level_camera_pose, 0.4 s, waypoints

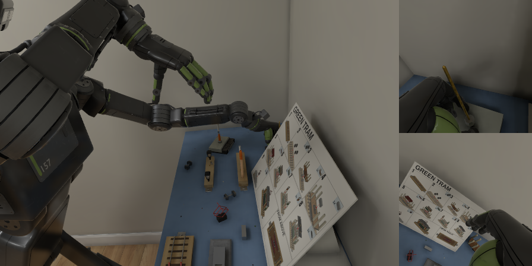R -70 212 545, 0 100 0, 99 0 -14, 96, tips 15 -12 123, 21 106 124, 4 106 125, -13 107 122, -28 104 102. L 221 597 865, 26 92 -28, -79 4 -61, 17, tips 16 -24 124, 15 -68 126, 7 -45 70, -9 -39 63, -22 -40 56. Base. Camera 635, -7 49 87, 99 14 0
R482553386500600500599500486096t500500500i500500500m500500500r500500500l500500500 L555649466526592472421504439017t500500500i500500500m500500500r500500500l500500500 B500500500

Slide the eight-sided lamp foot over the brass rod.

R483553386 L555648466526592472421504439020t499503500i500499500m500500503r500499502l501501504
